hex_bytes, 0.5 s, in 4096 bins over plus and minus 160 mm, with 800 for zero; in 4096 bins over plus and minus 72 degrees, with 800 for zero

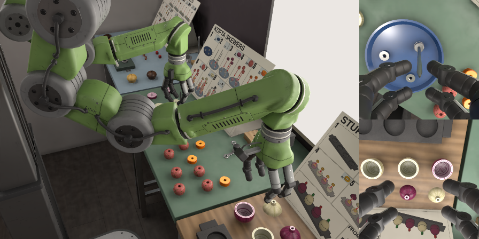R 194 592 544, 0 100 0, -42 0 91, 56, tips 18 -36 147, 18 36 147, -18 36 147, -18 -36 147. L -12 662 1024, 1 100 0, 85 -1 -53, 17, tips 19 16 146, 18 -17 147, -18 -16 147, -18 16 147. Base. Camera 795, 0 59 80, 100 1 0

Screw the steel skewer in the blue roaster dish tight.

8008008008008008008E28008008008008008008008008008008008007FD8048018078057FAF118007C78048008528038008458028007C580A800800800
